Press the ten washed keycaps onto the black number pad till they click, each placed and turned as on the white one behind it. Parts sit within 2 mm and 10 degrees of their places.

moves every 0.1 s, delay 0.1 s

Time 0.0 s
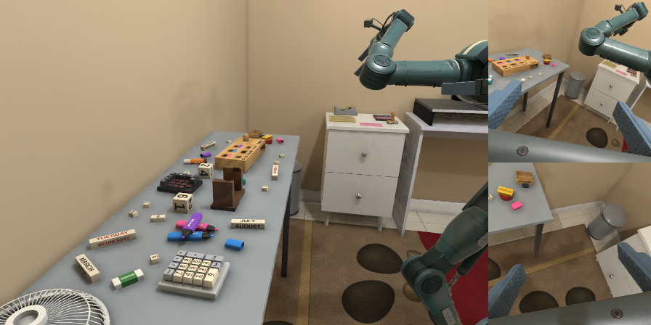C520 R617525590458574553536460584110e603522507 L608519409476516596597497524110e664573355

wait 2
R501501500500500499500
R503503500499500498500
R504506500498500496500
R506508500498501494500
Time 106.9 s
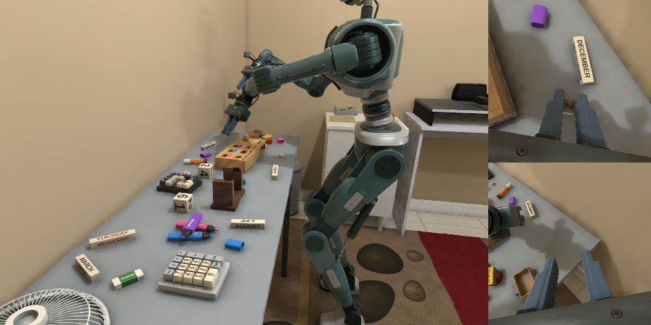C520 R501554659442564449434500575029e598556680 L482590584450578461438500578015e521530534

L489491448499490500500
L489493448499491499500
L489494448500491499500
L489495447500491500500
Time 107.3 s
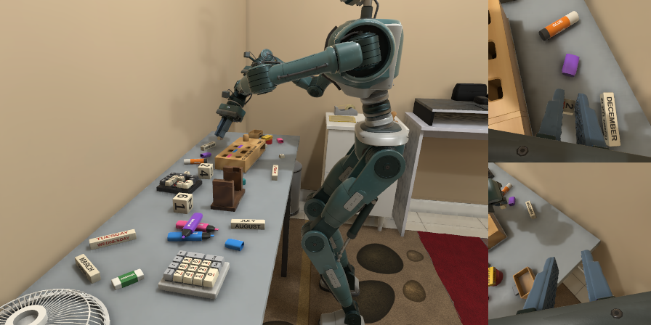C520 R501554659442564449434500575029e598556680 L477586561457578455427500569015e517528514

L489496448499491500500
L488497448499491500500
L488498447500491500500
L489498447500491500500
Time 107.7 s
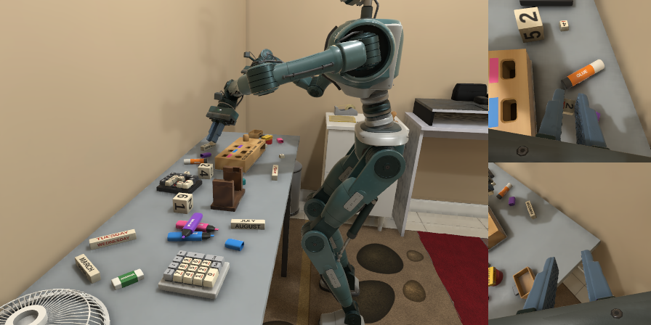C520 R501554659442564449434500575029e598556680 L471585537464578449419500558015e518526497

L489498448500492500500
L489498448499492500500
L489498448499491500500
L489498449500490500500
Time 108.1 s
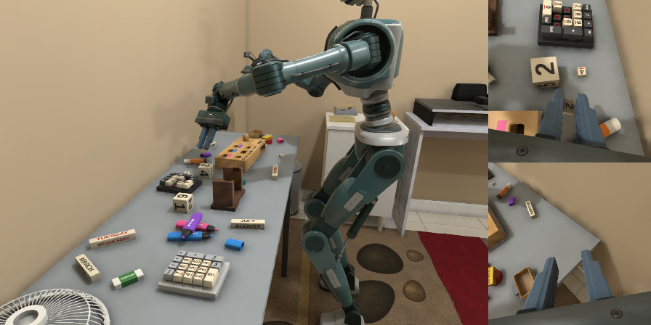C520 R501554659442564449434500575029e598556680 L466584514471578444412500547015e521524483

L489499452500491500500
L491499455500492500500
L493499463500493500500e505493487
L494499472500494500500e503495492
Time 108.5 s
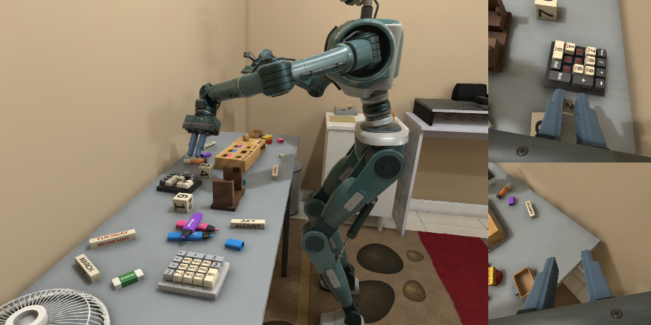C520 R501554659442564449434500575029e598556680 L462584494478578441406500535015e525522475

L495499482499496501500
L498499490499498501500
L499500495500499500500
hold
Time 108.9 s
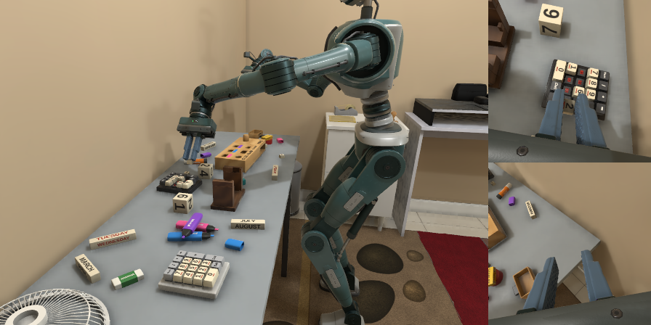C520 R501554659442564449434500575029e598556680 L461583489480578440405500531015e525521473

L500500500
hold
L500500498
L496503490
L493506480500501500500
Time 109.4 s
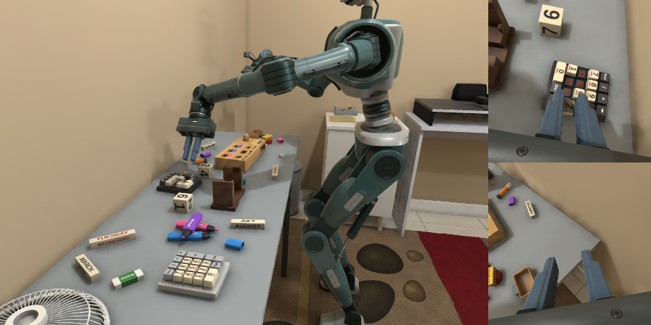C520 R501554659442564449434500575029e598556680 L460584487481578440405500531015e526521473

L492511476
L493514478500502500500
L495515485
L497515492
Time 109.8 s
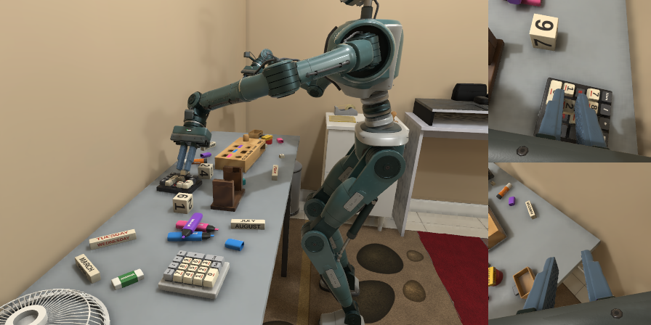C520 R501554659442564449434500575029e598556680 L457589478480578440406500533015e527523471

L499511497
L500506500
L500503501
hold
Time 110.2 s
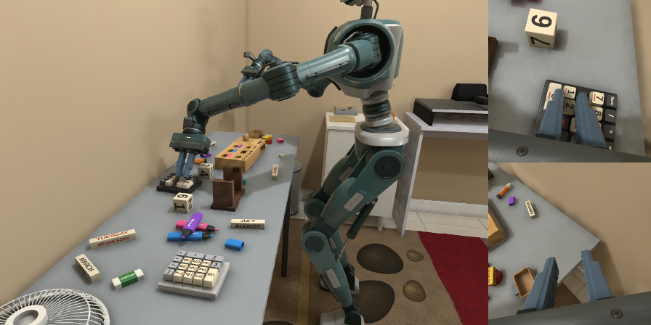C520 R501554659442564449434500575029e598556680 L457593477479578440406500533015e527525471

L500501500
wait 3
L500501500
L500502500
hold
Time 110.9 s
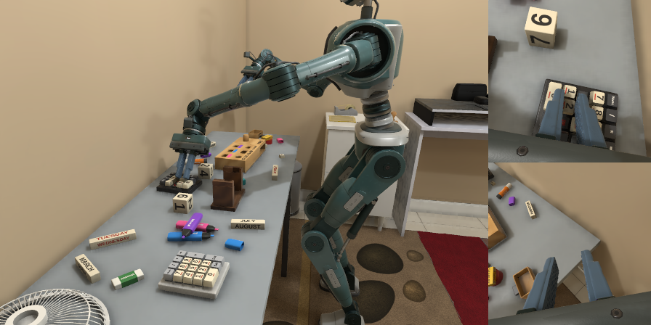C520 R501554659442564449434500575029e598556680 L457593477479578440406500533015e527525472

L500501500500500500510
L500500500500500500508
hold
hold
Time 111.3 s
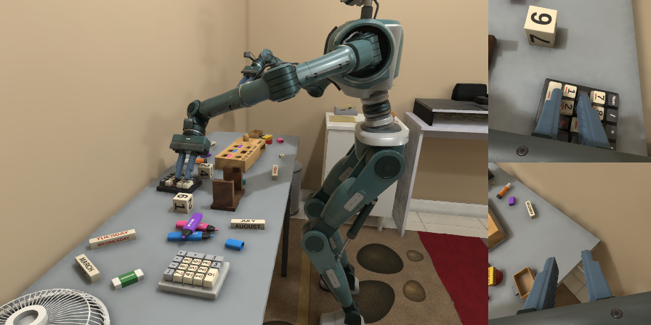C520 R501554659442564449434500575029e598556680 L457594477479578440406500533023e527525472

hold
L500498500
L500497500
L500497500
L500498500
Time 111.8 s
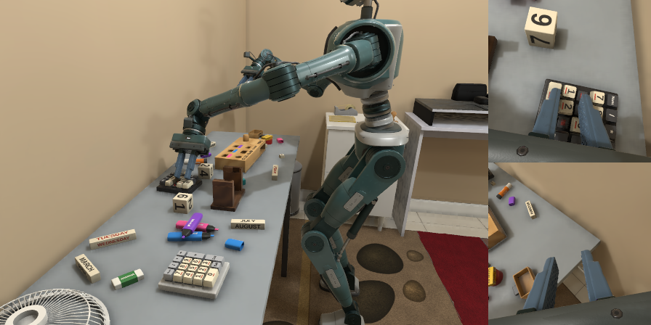C520 R501554659442564449434500575029e598556680 L457593477479578440406500533023e527525471

hold
L500499500
hold
hold
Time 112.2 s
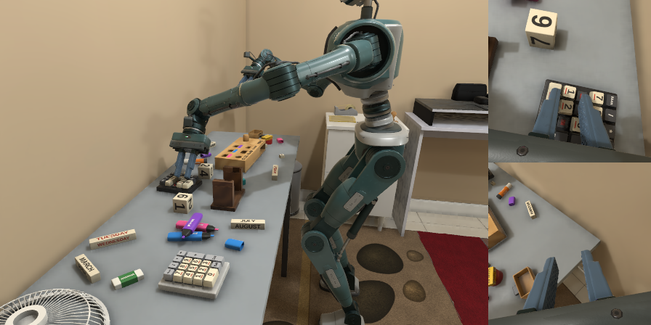C520 R501554659442564449434500575029e598556680 L457592477479578440406500533023e527524471

L500500500500500500477
hold
hold
hold
hold
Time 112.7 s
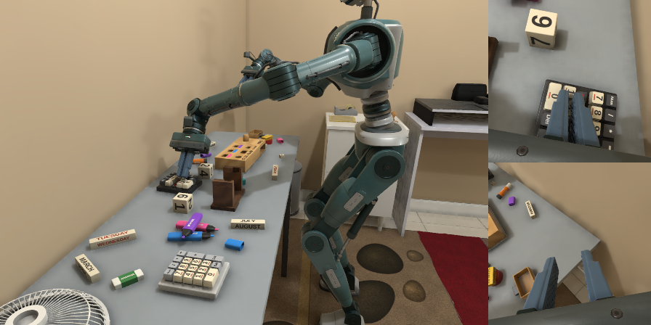C520 R501554659442564449434500575029e598556680 L457592477479578440406500533000e527524471

hold
L500501500
L500502500
L500503501
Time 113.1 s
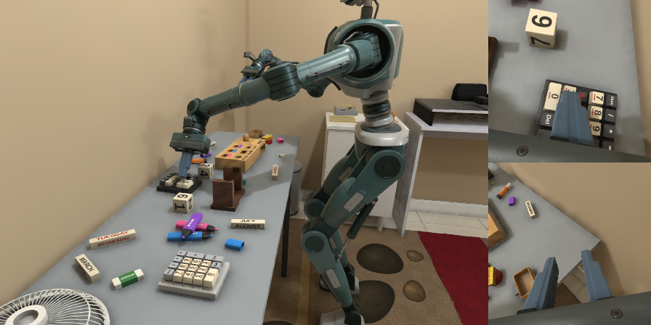C520 R501554659442564449434500575029e598556680 L457593477479578440406500533000e527525471

L500507501
L500511500
L501513500
L501517500
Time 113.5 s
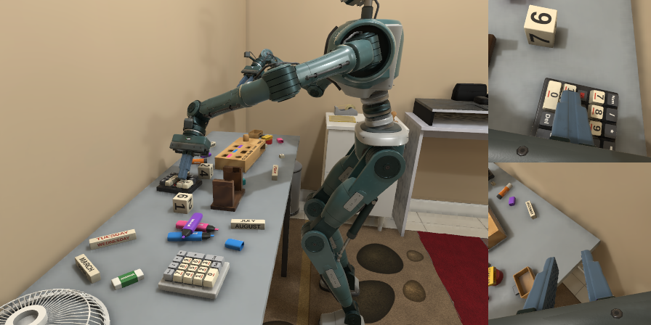C520 R501554659442564449434500575029e598556680 L457594477479577440406499533000e527526472

L502517499
L501517499
hold
hold
L501507500
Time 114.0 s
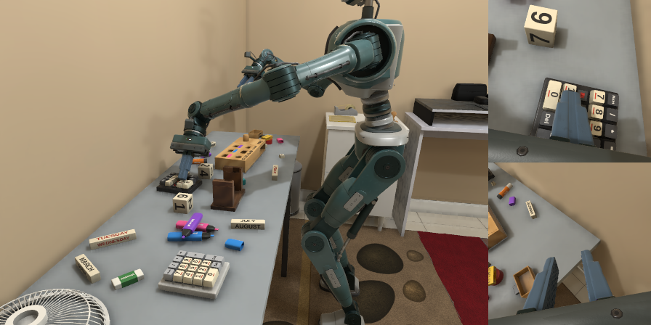C520 R502554659442564449434500575029e598556680 L457594477478576439405499532000e527526473

L501497500
L501486500
L500475501501501500529
L501469504501506500500
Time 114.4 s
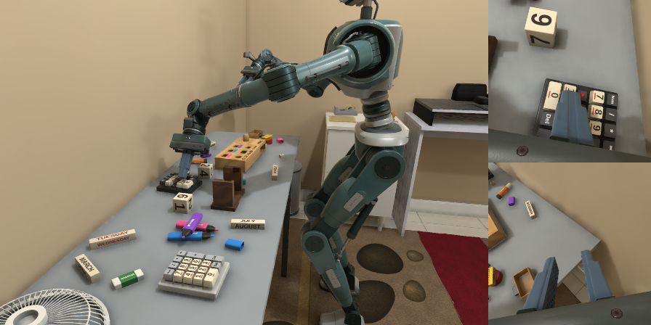C520 R501554659443564449434500575029e598556680 L457590477479577440406500533000e528523470

L501467507501511500500
L502470509502515499500e508482484
L503478511502517499500
L503485513502518499500
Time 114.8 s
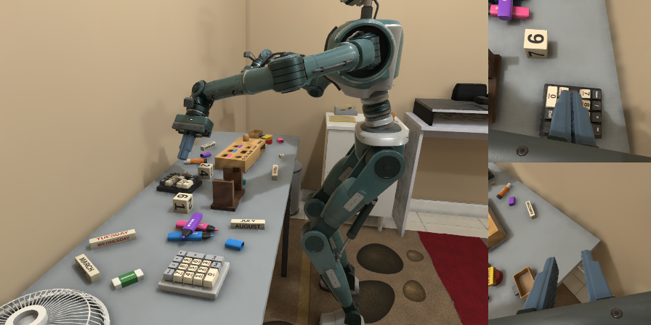C520 R501554659442564449434500575029e598556680 L458577481469579447413500550010e532516463

L502489513502519499500
L502492513501518499500
L503495513501518499500
L503497514502518498500
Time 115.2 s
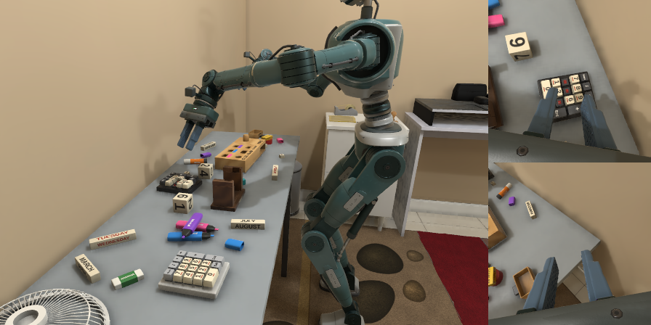C520 R501554659442564449434500575029e598556680 L459572487457580459431500572029e536514457

L503498513502518498500
L502500514501518498500
L502502514501518499500
L503503513501519499500
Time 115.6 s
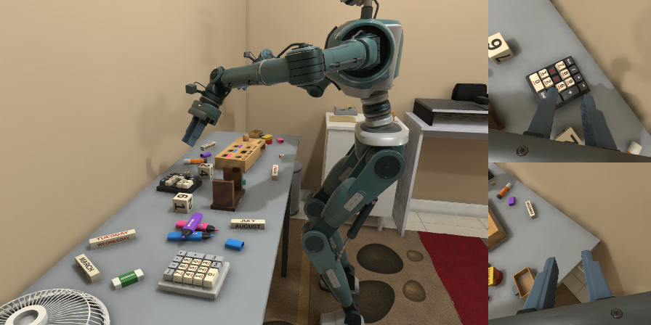C520 R501554659442564449434500575029e598556680 L460571493449582474454500589029e540513454

L503504512501518498500
L503507513501518498500
L503509513501518498500
L503510513501518498500
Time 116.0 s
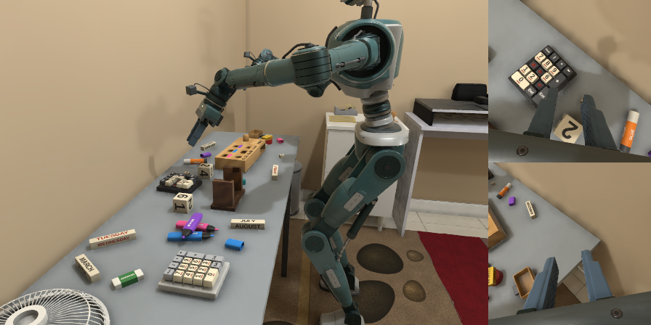C520 R501554659442564449434500575029e598556680 L461574498446584489481500598029e543514451

L503512512500518498500e502497498
L503516510500517499500e501498499
L502517509501516499500e502503499
L502519507500513498500
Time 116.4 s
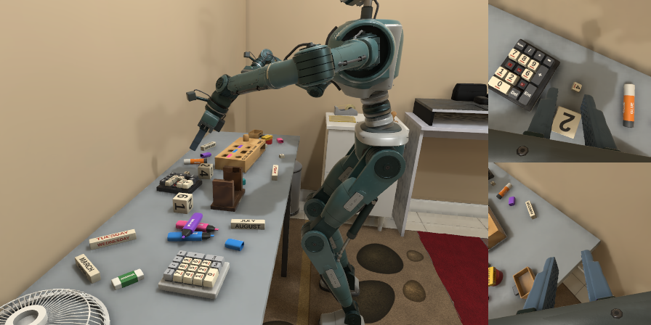C520 R501554659443564449434500575029e598556680 L463580504447585504508500600029e544514451

L501519506500510499500
L501516504500506500500
L501510502500503500500
L500504501
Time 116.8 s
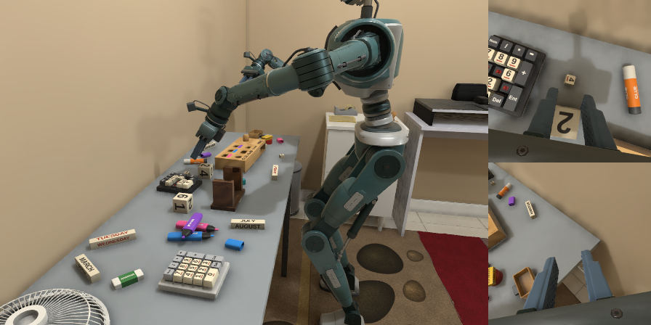C520 R501554659442564449434500575029e598556680 L463587506449586511521500598029e543516451

hold
L500500500
hold
L499501500
L494503501
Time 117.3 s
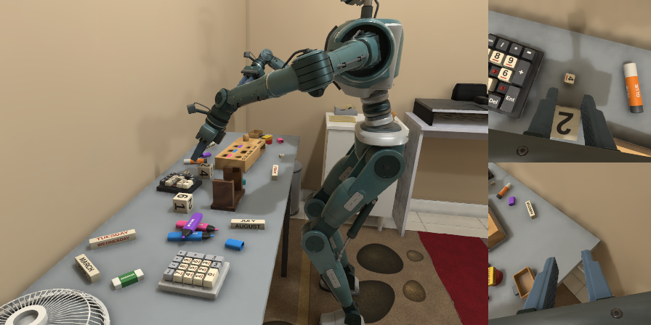C520 R501554659442564449434500575029e598556680 L463588506450586511522500598029e543516452

L487506503500501500500
L481511505
L479517506500501500500
L484518504
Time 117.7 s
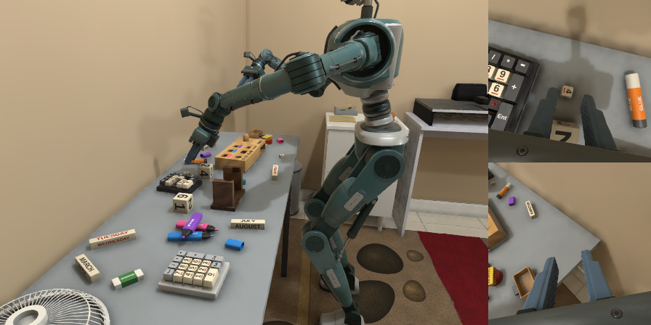C520 R501554659442564449434500575029e598556680 L455593508450586512523500597029e537519457

L491516502
L496513501
L498510500
L500508500
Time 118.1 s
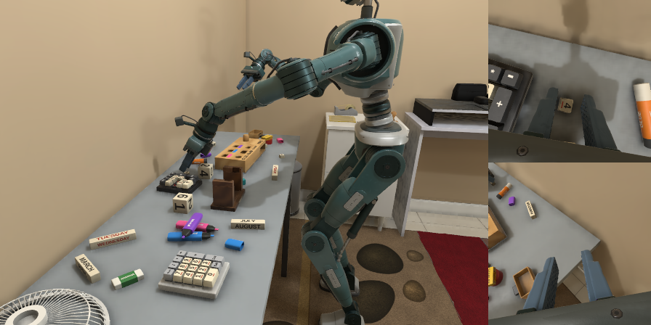C520 R501554659442564449434500575029e598556680 L453599509450586512523500597029e535522460

L501506500
L500503500
hold
hold
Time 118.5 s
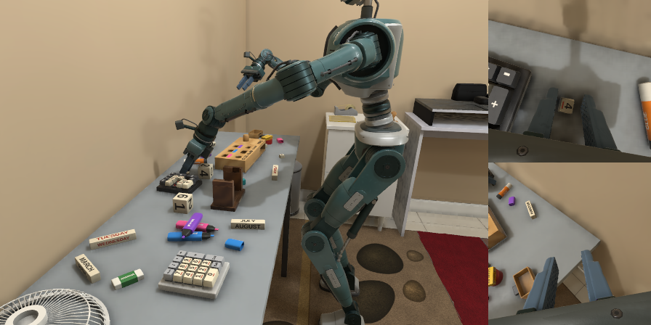C520 R501554659442564449434500575029e598556680 L453601509450586512523500597029e535523461

L500499499500500500496
L500499498500500500481
hold
hold
hold
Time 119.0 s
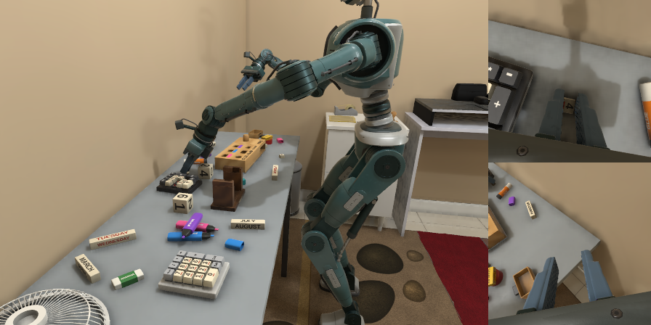C520 R501554659442564449434500575029e598556680 L453600508450586512523500597014e535523460

hold
L500500500500500500495
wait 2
L500490500
L500480499500498500500
L501477496500492500500e502489495
L501479494500487500500e499490498
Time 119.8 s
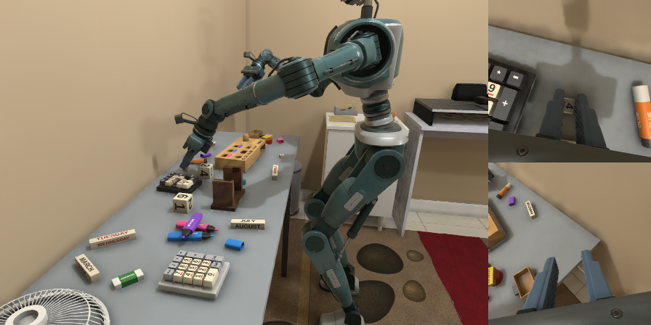C520 R501554659442564449434500575029e598556680 L453594507449586509518500598014e536520459

L500483492500484500500
L501487491500482499500
L501490491500482500500
L501493491499482500500
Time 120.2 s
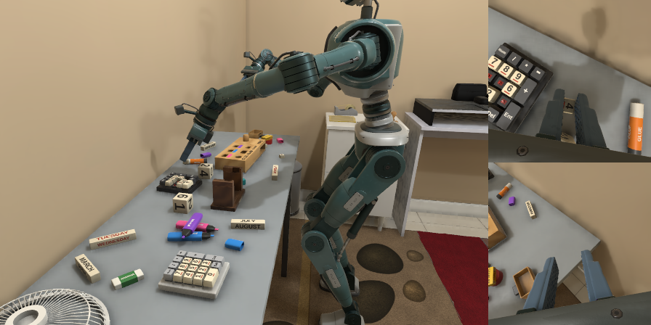C520 R501554659442564449434500575029e598556680 L453587503449586496492500600014e536518459

L501494491499482500500
L501495491500482500500
L501496490500482500500
L501497490499482500500
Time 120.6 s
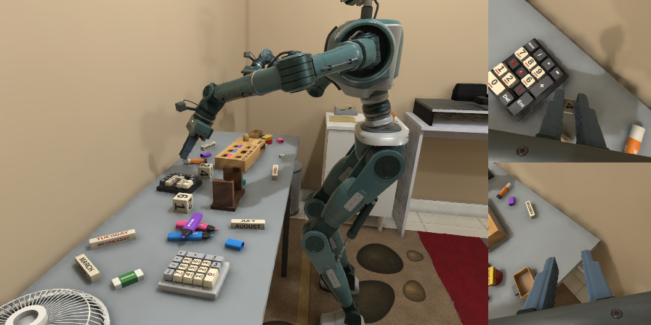C520 R501554659442564449434500575029e598556680 L454585499452586482464500593014e534518461

L501497491499482500500
L501497491500482500500
L501498491500482500500
L501498490500482500500e493497508
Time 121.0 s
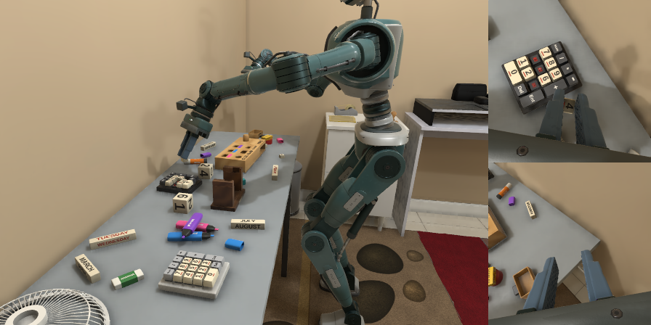C520 R501554659442564449434500575029e598556680 L454583495459586469440500580014e531518464

L501498491500482500500
L501498492499482500500
L502499491499482500500
L501498491500482500500
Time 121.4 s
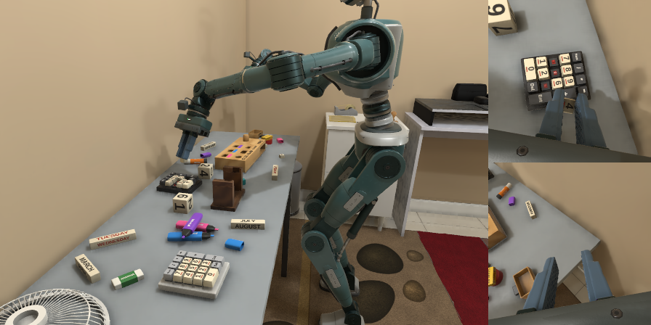C520 R501554659442564449434500575029e598556680 L455583491469585458420500560014e528518468

L501498492500483500500
L501499494500485500500
L501499495500488500500
L500499496500491500500
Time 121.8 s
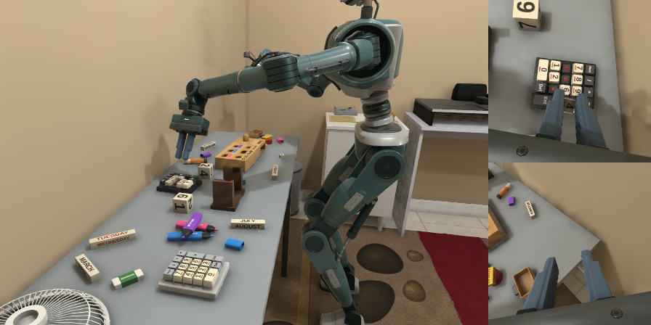C520 R501554659442564449434500575029e598556680 L455582488480586453408500539014e526519471

L500499497500494500500
L500500499500496500500
L500500500
hold
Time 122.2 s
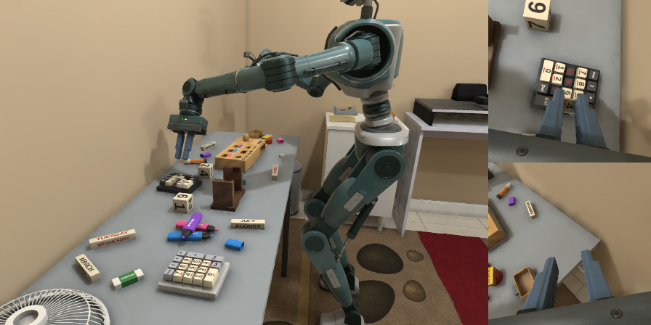C520 R501554659442564449434500575029e598556680 L455582487483586451406500533014e525519473

hold
L497501492
L495504484
L493509477
L491513474
